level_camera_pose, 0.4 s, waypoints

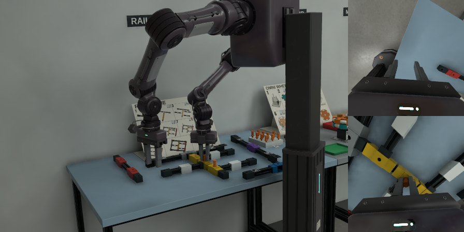R 105 555 1654, 0 100 0, 94 0 -33, 15. L -99 451 1326, 0 100 0, -70 0 72, 44. Base. Camera 602, -1 21 98, 100 6 0
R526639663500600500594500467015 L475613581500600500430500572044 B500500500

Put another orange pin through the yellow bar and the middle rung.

R526639664500600500594500467025
